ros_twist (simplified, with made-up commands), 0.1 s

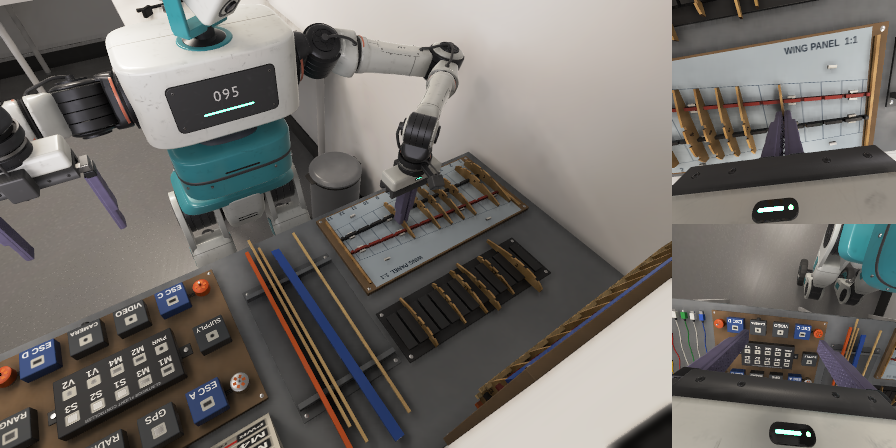R 270 -316 1052, 0 0 -100, 0 100 0, 128. L 347 314 836, 0 0 -100, 4 -100 0, 3. Base. Camera 799 -117 1535, -56 30 -77, 47 88 1

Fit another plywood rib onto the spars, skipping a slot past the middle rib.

right_twist: {linear: {x: 0.000, y: 0.000, z: 0.000}, angular: {x: 0.00, y: 0.00, z: 0.00}}
right_gripper: {position: 0.128}
left_twist: {linear: {x: -0.001, y: 0.001, z: 0.014}, angular: {x: 0.00, y: 0.00, z: 0.00}}
left_gripper: {position: 0.000}
cmd_vel: {linear: {x: 0.000, y: 0.000}, angular: {z: 0.00}}
